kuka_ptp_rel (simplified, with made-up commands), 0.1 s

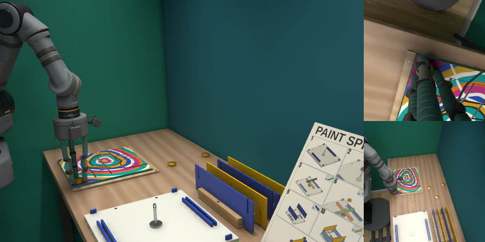R joints -62 99 18 136 -8 30 76, 338 -15 33, 0 0 -100, -86 50 0, 30. Torso joints 683. Base. Camera 138 -1195 522, 42 87 -27, 89 -45 -5

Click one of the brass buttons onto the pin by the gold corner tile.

PTP_REL {A1 -0.03, A2 0.00, A3 0.37, A4 0.02, A5 0.10, A6 -0.44, A7 0.17}
GRIP(20.6)
